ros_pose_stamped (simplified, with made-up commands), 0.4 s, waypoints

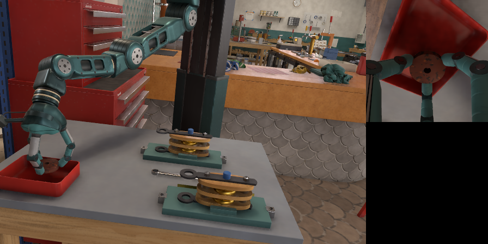R 714 114 900, 0 0 -100, -83 -56 0, 49, tips 0 -32 152, 29 17 152, -28 16 152. Base. Camera 1049 779 1277, -76 -56 -33, -62 78 10
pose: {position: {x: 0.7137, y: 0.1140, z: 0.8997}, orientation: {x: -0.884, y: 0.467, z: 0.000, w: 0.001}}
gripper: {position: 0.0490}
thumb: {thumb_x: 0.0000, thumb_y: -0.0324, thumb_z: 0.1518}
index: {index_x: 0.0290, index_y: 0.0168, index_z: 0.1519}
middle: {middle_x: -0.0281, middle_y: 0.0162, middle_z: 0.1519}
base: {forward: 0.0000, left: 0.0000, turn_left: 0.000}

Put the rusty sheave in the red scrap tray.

pose: {position: {x: 0.7137, y: 0.1140, z: 0.8792}, orientation: {x: -0.884, y: 0.468, z: 0.000, w: 0.001}}
gripper: {position: 0.0341}
thumb: {thumb_x: 0.0000, thumb_y: -0.0134, thumb_z: 0.1447}
index: {index_x: -0.0030, index_y: 0.0068, index_z: 0.1380}
middle: {middle_x: 0.0039, middle_y: 0.0072, middle_z: 0.1379}
base: {forward: 0.0001, left: 0.0000, turn_left: 0.001}
